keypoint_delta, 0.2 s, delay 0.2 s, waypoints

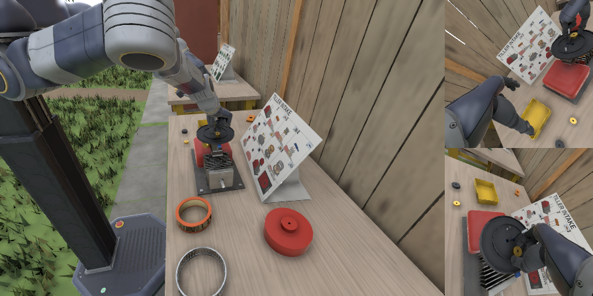R -18 385 674, 0 100 -1, 50 1 86, 10, tips 15 30 124, 15 67 125, 7 44 64, -10 41 56, -22 41 52. L -125 283 994, 0 100 0, -98 0 22, 94, tips 15 7 124, 24 -102 125, 6 -101 125, -10 -40 66, -21 -39 59. Base. Camera 606, 1 56 83, 100 -1 0

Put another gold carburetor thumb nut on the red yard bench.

R501500500491500502508500500t500498500i500502500m500500500r499500500l500500500 L500500500504500499496500503t500500500i499500501m500500500r500499500l501501500 B500500500
